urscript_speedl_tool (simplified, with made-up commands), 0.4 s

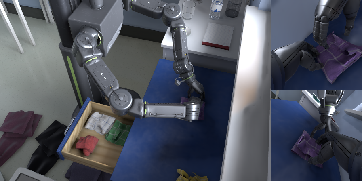R 241 1071 767, 8 98 17, 39 -18 90, 55, tips 12 5 104, 18 73 105, 3 73 105, -10 73 102, -23 75 92. L 270 1094 841, -6 99 -12, -91 0 42, 29, tips 13 -18 105, 18 -60 105, 3 -60 105, -11 -60 102, -23 -62 92. Base. Camera 1217, -2 77 64, 100 3 0

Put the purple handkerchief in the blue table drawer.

right: speedl(in_tool([0.001, 0.004, 0.003, 0.28, 0.01, -0.01]), a=5)
right: rq_move(80)
right: set_thumb([0.000, 0.000, 0.000])
right: set_index([0.000, 0.000, 0.000])
right: set_middle([0.000, 0.000, 0.000])
right: set_ring([0.000, 0.000, 0.000])
right: set_little([0.000, 0.000, 0.000])
left: speedl(in_tool([0.000, 0.000, 0.000, 0.00, 0.00, 0.00]), a=5)
left: rq_move(164)
left: set_thumb([0.000, 0.000, 0.000])
left: set_index([0.000, 0.000, 0.000])
left: set_middle([0.001, -0.002, 0.001])
left: set_ring([0.000, 0.000, 0.000])
left: set_little([0.000, 0.000, 0.000])
set_base([0.000, 0.000, 0.000])
